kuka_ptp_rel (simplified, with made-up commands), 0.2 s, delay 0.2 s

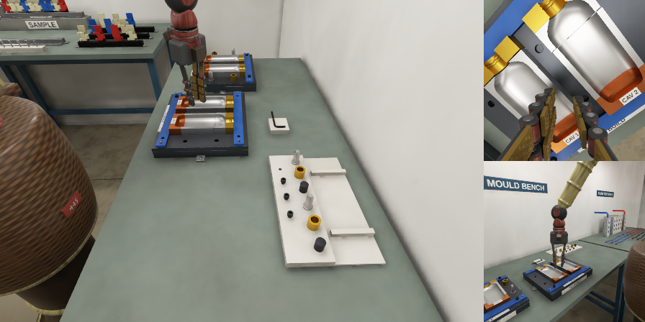R joints -43 18 35 95 7 30 70, 417 378 100, -2 6 -100, -55 -84 -4, 24. Torso joints 319. Camera 629 -334 481, -7 74 -67, 100 9 -1

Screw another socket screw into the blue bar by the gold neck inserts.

PTP_REL {A1 4.08, A2 0.66, A3 0.01, A4 -1.47, A5 -0.58, A6 1.17, A7 -25.34}
